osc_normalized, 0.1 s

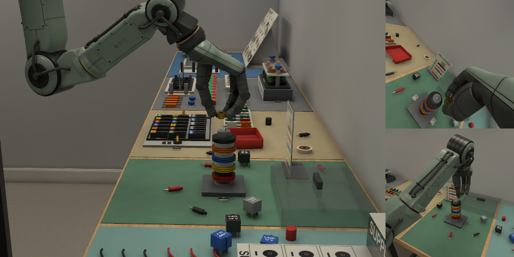R 485 -131 198, 0 0 -100, 99 14 0, 17, tips 20 38 149, 27 74 150, 5 75 150, -16 69 146. Camera 320 -1326 515, 8 95 -29, 100 -9 0

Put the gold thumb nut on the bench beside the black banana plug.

[-0.039, -0.084, 0.000, 0.002, -0.001, -0.109, 0.96, 0.000, 0.000, 0.000, 0.000, 0.000, 0.000, -0.001, -0.008, 0.000, 0.000, 0.000, 0.000]
